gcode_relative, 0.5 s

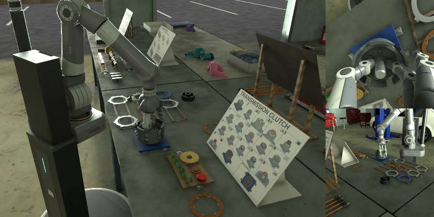R 231 -315 926, 2 2 -100, 90 43 2, 26, tips 0 -25 175, 30 99 175, 0 24 178, -30 99 175. Base. Camera -611 -1086 1601, 69 57 -45, 64 -77 0

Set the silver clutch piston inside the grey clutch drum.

G91 G1 X0.0 Y-0.1 Z-6.0 A0.0 B0.0 C0.0 S11.3
